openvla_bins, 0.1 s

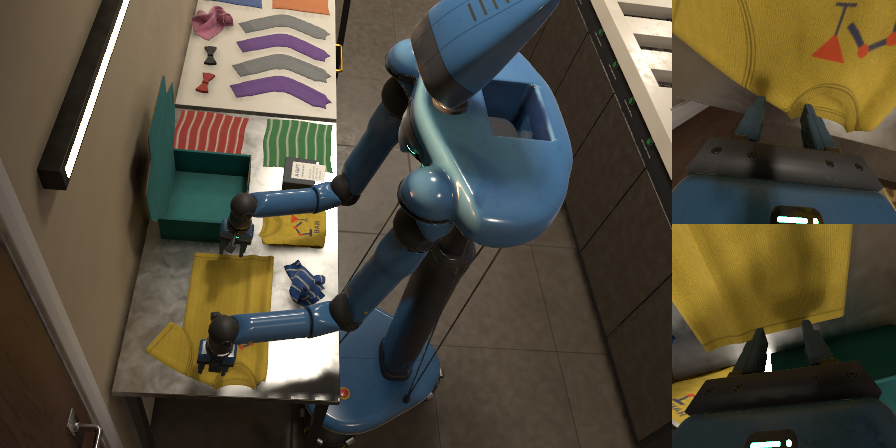R -321 81 1911, -28 59 76, -96 -16 -23, 50. L -335 391 1680, -28 59 76, 96 16 23, 50. Base. Camera 1653, 13 -60 -79

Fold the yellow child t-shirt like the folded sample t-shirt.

121 127 126 128 131 126 135 121 127 126 129 131 126 136 128 128 128
